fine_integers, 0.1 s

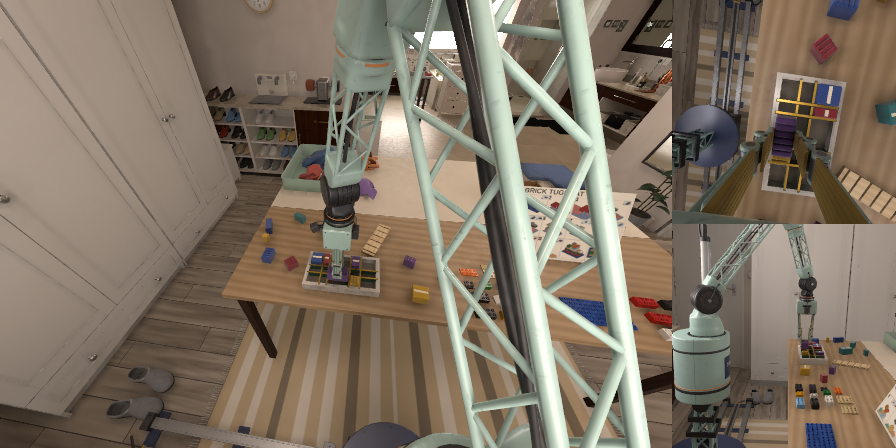R 561 279 111, 0 1 -100, 100 1 0, 39. Base. Camera 63 221 783, 73 10 -67, 13 -99 0
56083,27880,11150,-22105,-22266,-77,3872,0,0,0

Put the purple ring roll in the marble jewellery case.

56099,27761,10955,-22136,-22318,-23,2906,1,-2,0
